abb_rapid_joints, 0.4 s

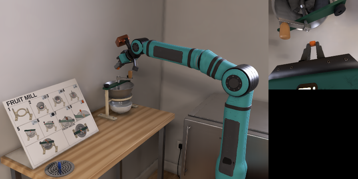R joints 35 -5 92 0 41 1, 650 -406 288, 65 -45 -62, 57 82 0, 19. Camera 319 1207 689, 14 -94 -31, -99 -15 1
MoveAbsJ [34.5,-5.2,92.4,-0.4,40.7,0.7], vmax, fine, tool0;
g_MoveTo 18.7;

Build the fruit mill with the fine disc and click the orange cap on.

MoveAbsJ [35.7,-4.7,95.3,0.5,37.2,-0.6], vmax, fine, tool0;
g_MoveTo 1.5;
